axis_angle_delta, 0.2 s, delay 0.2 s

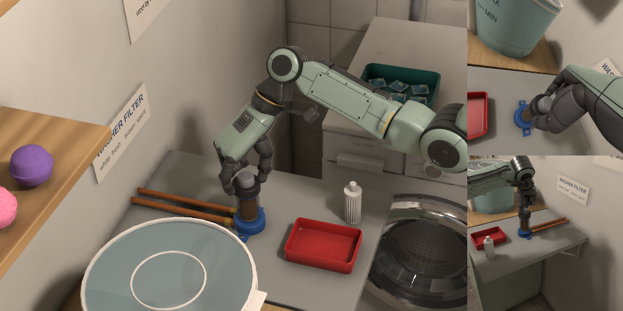R 681 -12 125, 1 -1 -100, 63 78 0, 33, tips 21 21 149, 19 91 150, 8 55 76, -13 52 68. Base. Camera 190 1058 1198, 33 -69 -65, -93 -37 -8

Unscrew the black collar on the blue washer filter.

position: 0.2 -0.1 0.1; rotation: 0.00 0.02 1.00 34.7; gripper: 1.8; thumb: 0.1 4.1 -1.2; index: 0.7 -4.0 -1.2; middle: 0.0 -0.1 0.1; ring: 0.0 0.0 0.0
base: 0.0 0.0 0.0
